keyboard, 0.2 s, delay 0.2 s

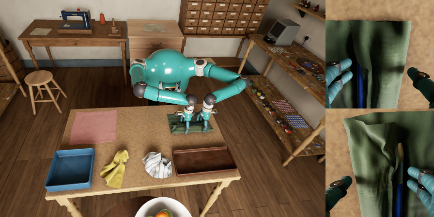R 216 973 862, -1 100 2, -12 -2 99, 91, tips 0 -54 146, 12 53 147, -12 53 147. L 335 972 877, -1 100 1, 14 1 -99, 91, tips 0 55 146, 12 -54 147, -12 -53 147. Base. Camera 1000, 5 69 72, 100 -7 0

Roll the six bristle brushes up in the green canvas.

R> s1 x6 thumb 0 2 0 index 0 1 0 middle 0 -1 0 L> f1 s1 x10 thumb 0 -5 0 index 0 3 0 middle 0 2 0
